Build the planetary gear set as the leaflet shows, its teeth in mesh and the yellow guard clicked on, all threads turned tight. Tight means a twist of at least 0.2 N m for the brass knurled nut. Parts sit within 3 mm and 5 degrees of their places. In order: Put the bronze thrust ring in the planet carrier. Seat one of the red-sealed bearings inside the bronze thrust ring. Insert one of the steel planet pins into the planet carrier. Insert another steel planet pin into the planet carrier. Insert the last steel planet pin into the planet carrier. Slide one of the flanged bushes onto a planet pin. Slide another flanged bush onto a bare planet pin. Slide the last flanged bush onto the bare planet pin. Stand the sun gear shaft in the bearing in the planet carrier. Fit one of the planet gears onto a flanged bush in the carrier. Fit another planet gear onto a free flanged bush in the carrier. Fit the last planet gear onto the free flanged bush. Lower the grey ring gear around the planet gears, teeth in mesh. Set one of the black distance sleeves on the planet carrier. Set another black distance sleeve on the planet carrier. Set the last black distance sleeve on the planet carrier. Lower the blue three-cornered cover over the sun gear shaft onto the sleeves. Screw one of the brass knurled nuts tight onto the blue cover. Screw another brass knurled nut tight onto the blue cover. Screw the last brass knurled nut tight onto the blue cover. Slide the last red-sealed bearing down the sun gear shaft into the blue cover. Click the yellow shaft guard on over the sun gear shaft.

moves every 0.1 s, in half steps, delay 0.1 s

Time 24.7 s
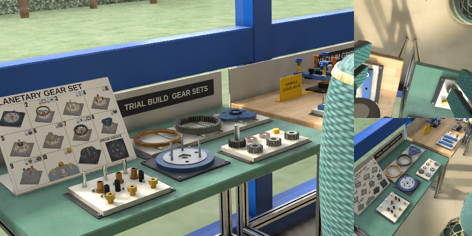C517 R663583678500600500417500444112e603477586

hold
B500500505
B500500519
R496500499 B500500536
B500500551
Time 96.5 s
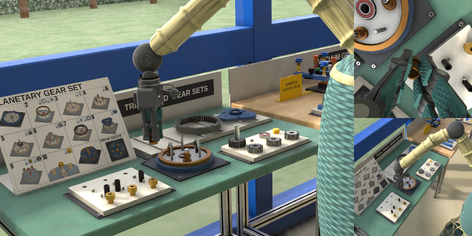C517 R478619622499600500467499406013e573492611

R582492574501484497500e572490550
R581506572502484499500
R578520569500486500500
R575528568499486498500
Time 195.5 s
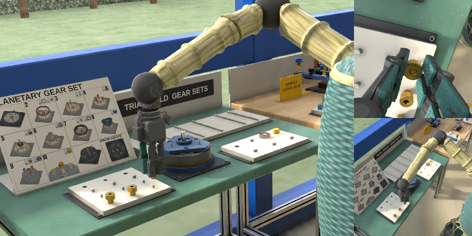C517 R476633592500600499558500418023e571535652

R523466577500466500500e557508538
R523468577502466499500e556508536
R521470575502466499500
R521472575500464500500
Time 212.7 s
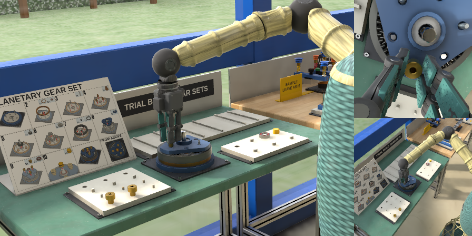C517 R488626635499600500559500419022e601542670

R501504497497606499500
R501504497497604499500e496474487
R501504497499604498500e493474485
R501504497499608498500
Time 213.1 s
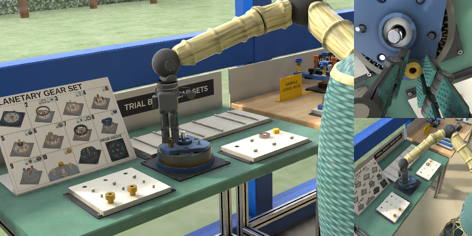C517 R488626635499600499485499401022e600536667

R501504497499610498500e493464479
R501504497499610498500e493468479
R501504497499612498500e492466477
R501504497499610498500
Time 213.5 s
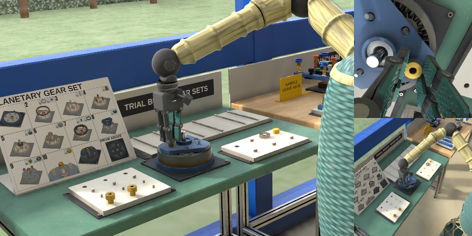C517 R488626635499600500418499443022e599529663

R501504497499610498500e489460472
R501502497500610500500
R501502497499610498500e487458466
R501502497499612498500
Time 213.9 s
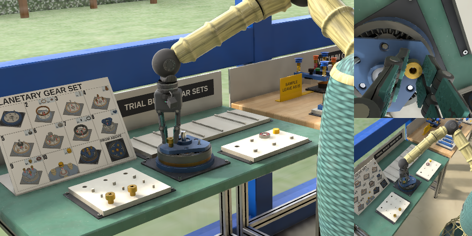C517 R488626635499600499402499520022e596520657

R501502497499602498500e483460461
R501502497499584498500
R501502497499560498500e487478475
R501502497499530498500
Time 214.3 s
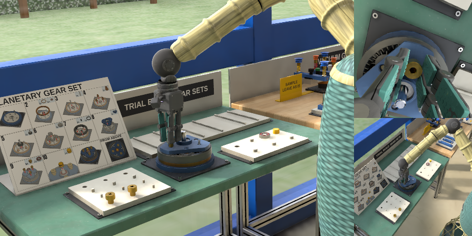C517 R488626635499600499437500578022e594511649

hold
hold
R501500497500484500510
R501498497500464500508e506516517
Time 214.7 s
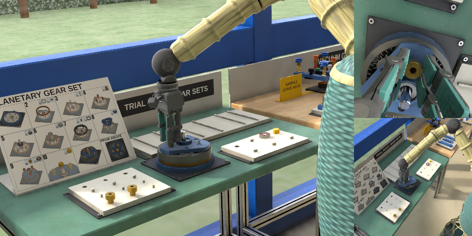C517 R488626635499600499442500582023e593510647

R500498500500434500500e511532532
R500500500500406500500
R501502502500392500500e514548542
R500500500500392500500e513550540
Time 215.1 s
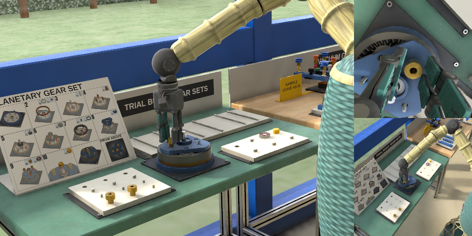C517 R488626635500600499408500538031e595515653

R500500500500392500500e511546534
R499500498500390500500e511544532
R499500498500392500500
R500500500500392500500e506538525
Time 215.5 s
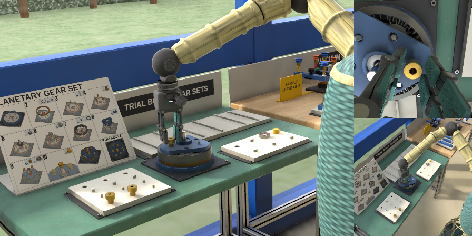C517 R488626635500600499409499459031e598525661

R499500498500390500500e506542525
R499500498500392500500
R500500500500394500500e506534519
R499500498500396500500
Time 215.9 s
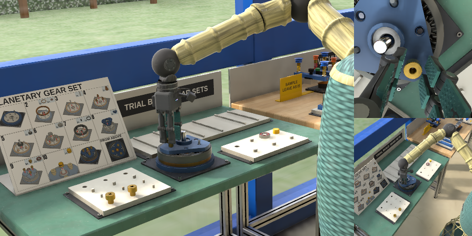C517 R488626635500600499467499406031e599533665

R500500500501396502500e506532517
R499500498501396502500
R499500498500396500500e503530514
R499500498500396500500
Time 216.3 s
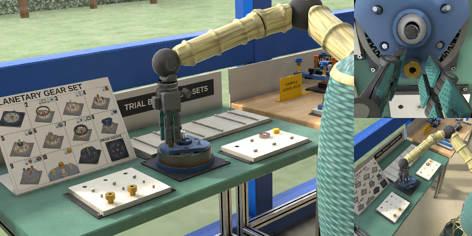C517 R488625635499600499543500410031e600539669

R500502500500398500500e503532514
R502500499500396500500
R500500500500396500500e501526510
R497500499500398500500
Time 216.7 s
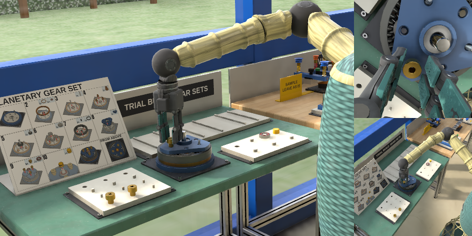C517 R488626635500600499594500466031e601546672

R499500498500398500500e501524508
R499498498501396502500
R502502499501396502500e503526509
R500500500500396500500
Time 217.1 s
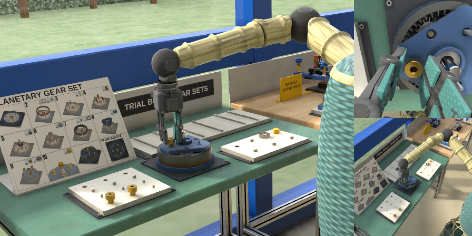C517 R488626635499600499591501542031e601550673

R500500500500398500500e500522506
R499498498500398500500
R502500499500402500500e502518506
R499500498500414500500
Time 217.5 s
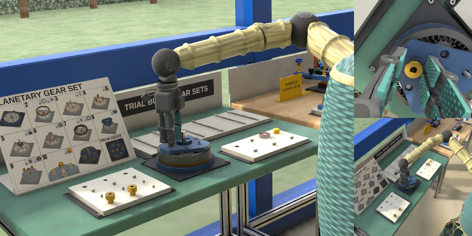C517 R488626635500600499536501593031e601555675

R499502498500438500500e499516504
R497498499500466500500
hold
R500500500
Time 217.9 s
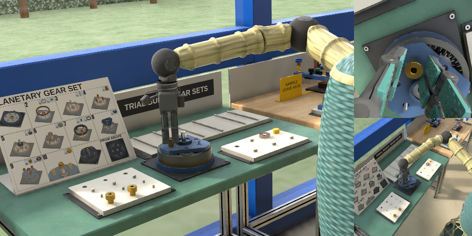C517 R488626635500600499498501600031e601558676

R502500499500500500482
hold
R500500500
hold
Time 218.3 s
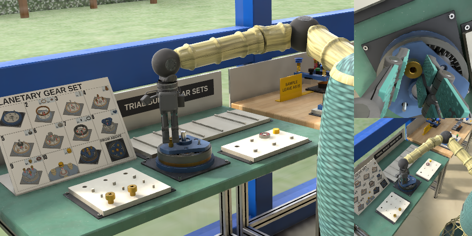C517 R488626635500600499498501600023e601558676

R499500498500506500500
R499504498500520500500
R499506498500540500500
R499506498500570500500e501490497
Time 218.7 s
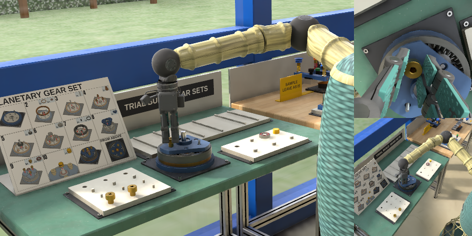C517 R488626635500600499508501600023e601557675

R499506498500594500500e499490496
R499506498500602500500
R499506498499604498500e498484494
R499506498499604498500
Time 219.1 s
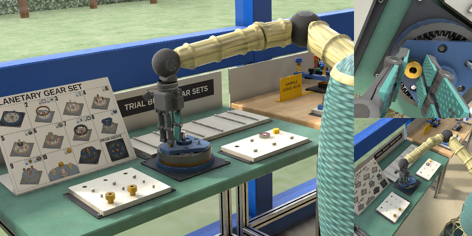C517 R488626635499600499569501573023e601554674

R499506498500606500500e498484494
R501506497500606500500
R501506497499606498500e498482494
R501506497499604498500
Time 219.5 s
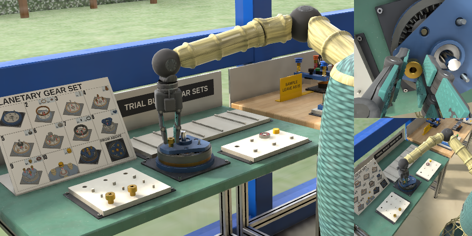C517 R488626635499600500600501503023e601549673

R501506497499604498500e497480492
R501506497499606498500
R501506497497606499500e497478491
R501506497499606498500e497480491
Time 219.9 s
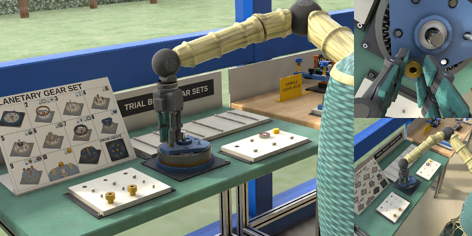C517 R488626635499600500573500432023e601544671

R501506497499604498500
R501506497500604500500e496474487
R501504497500604500500
R501504497497606499500e496472487
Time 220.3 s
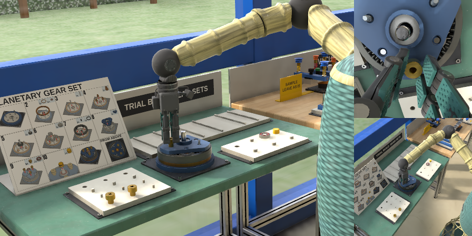C517 R488626635499600500505500400023e600539669

R501504497497606499500e493474485
R501504497499606498500e494472483
R501504497500608500500
R501504497500608500500e492464477
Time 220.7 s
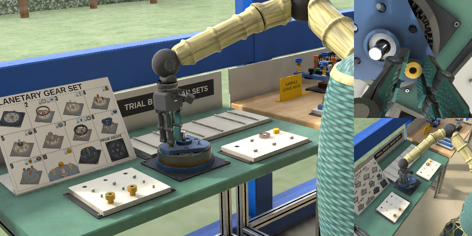C517 R488626635500600499433499426023e599532665

R501504497499610498500
R501504497499610498500e489462474
R501504497499610498500
R501504497499610498500e487460468
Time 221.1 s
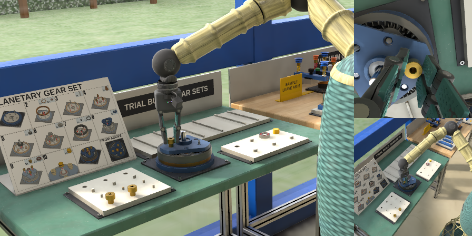C517 R488626635499600499400499498023e597524660

R501504497499612498500
R501504497499604498500e486460465
R501502497499586498500
R501502497500562500500e490476476
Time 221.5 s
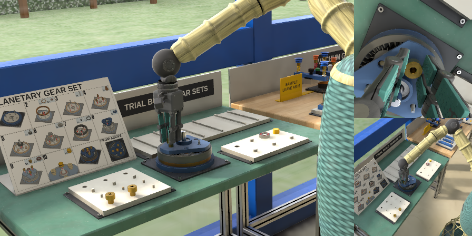C517 R488626635499600499428500569023e595515652

R501502497500532500500
hold
hold
R501500497500484500510
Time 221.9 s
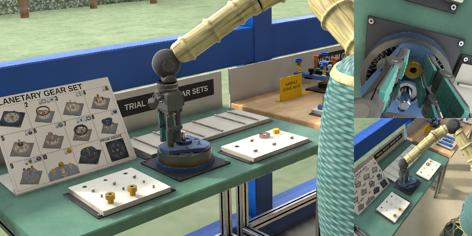C517 R488626635499600499443500583023e594512649

R501498497500464500508
R501498497500432500500e510530528
R500500500500406500500e513544540
R498502501500394500500e513548540
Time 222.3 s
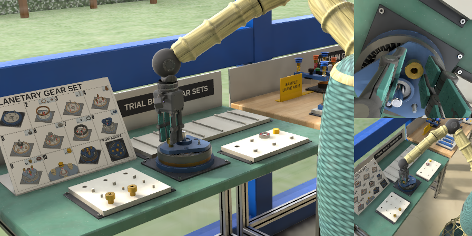C517 R488626634500600499417500556031e595514652

R498500501500392500500e512546536
R499498498500392500500
R499500498500390500500e510540530
R500502500500392500500e508544529
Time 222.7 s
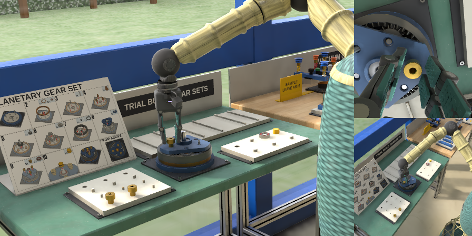C517 R488626634500600499402500479031e597524660

R500502500500392500500
R500500500501392502500e510536522
R499498498501392502500e508538523
R499500498500392500500e504536520
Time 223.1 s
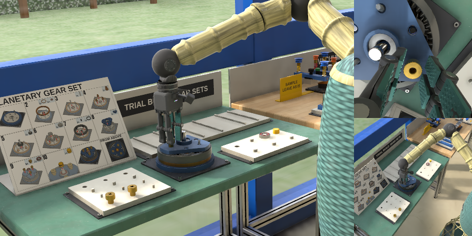C517 R488626635499600499448499414031e599532665

R500500500500394500500
R499500498500396500500e503530514
R499500498500398500500
R499502498500396500500e503532514
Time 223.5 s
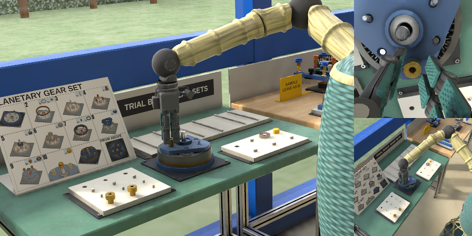C517 R488626635500600499525499403031e600539669

R500500500500396500500
R500500500500398500500e504530513
R499498498501396502500
R499500498501398502500e503524509
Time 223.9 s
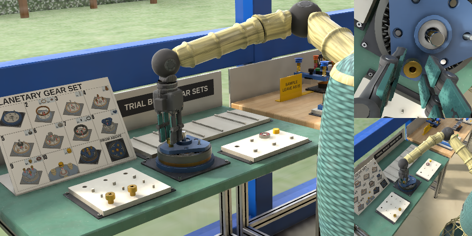C517 R488626635500600499586500448031e601545671

R499500498500398500500
R500500500500396500500e501524508
R500500500500396500500
R502500499500398500500e501524508
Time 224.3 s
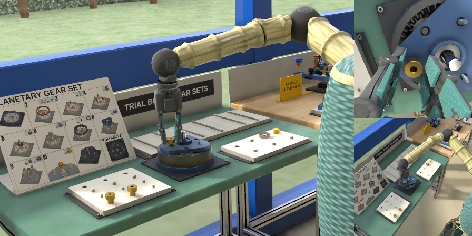C517 R488626635500600499597500523031e601550673

R502500499500396500500
R499502498500398500500e500522506
R497500499501396502500
R499500498500400500500e502518506
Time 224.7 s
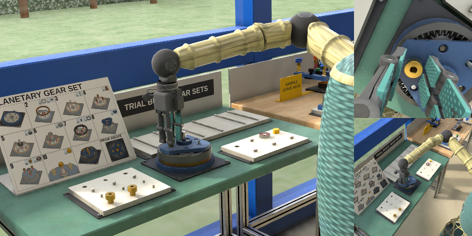C517 R488626635500600499553501585031e601555675

R500498500500414500500
R500500500500438500500e501512504
R499500498500468500500
R499500498500490500500
